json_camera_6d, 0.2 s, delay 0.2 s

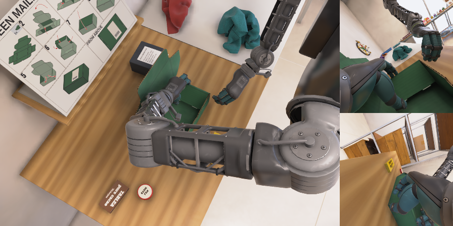R 205 -64 1222, -58 30 76, -35 75 -56, 25, tips 15 27 124, 21 67 125, 4 66 125, -13 68 122. L 48 -83 1210, 20 13 97, -44 90 -3, 75, tips 15 -2 124, 23 -92 125, 6 -91 125, -10 -40 66. Base. Camera 1138, -4 -42 -91
{"right": {"position": [0.205, -0.064, 1.222], "rotation": [0.739, 0.587, 0.330, -0.348, 0.753, -0.558], "gripper": 0.025, "thumb": [0.015, 0.027, 0.124], "index": [0.021, 0.067, 0.125], "middle": [0.004, 0.066, 0.125], "ring": [-0.013, 0.068, 0.122]}, "left": {"position": [0.048, -0.083, 1.210], "rotation": [0.876, 0.418, -0.239, -0.437, 0.899, -0.028], "gripper": 0.075, "thumb": [0.015, -0.002, 0.124], "index": [0.023, -0.092, 0.125], "middle": [0.006, -0.091, 0.125], "ring": [-0.010, -0.040, 0.066]}, "base": [0.000, 0.000, 0.000]}

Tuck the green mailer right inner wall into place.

{"right": {"position": [0.203, -0.084, 1.236], "rotation": [0.757, 0.582, 0.297, -0.242, 0.672, -0.700], "gripper": 0.025, "thumb": [0.015, 0.027, 0.124], "index": [0.021, 0.067, 0.125], "middle": [0.004, 0.066, 0.125], "ring": [-0.012, 0.067, 0.122]}, "left": {"position": [0.047, -0.075, 1.216], "rotation": [0.878, 0.415, -0.240, -0.439, 0.896, -0.058], "gripper": 0.060, "thumb": [0.015, -0.002, 0.125], "index": [0.023, -0.088, 0.126], "middle": [0.006, -0.082, 0.126], "ring": [-0.010, -0.040, 0.066]}, "base": [0.000, 0.000, 0.000]}
